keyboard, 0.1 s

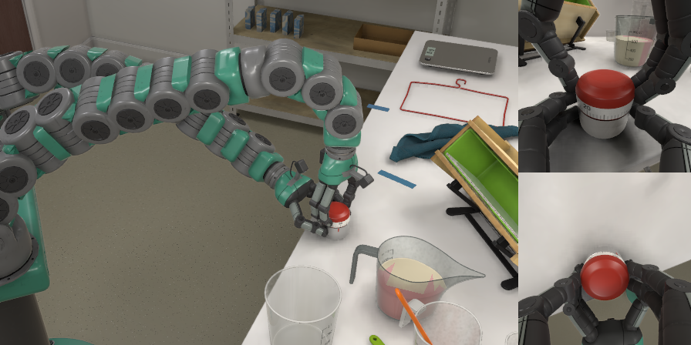R 151 898 1069, 0 100 0, -71 0 -70, 53, tips 0 -36 145, 12 34 146, -12 34 146. L 147 933 1072, 71 27 -65, -68 0 -74, 55, tips 0 36 145, 12 -36 147, -12 -36 146. Camera 956, -1 60 80, 100 1 0

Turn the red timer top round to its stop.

R> s1 e2 x15 thumb 0 -13 5 index 0 10 3 middle 0 10 3 L> x15
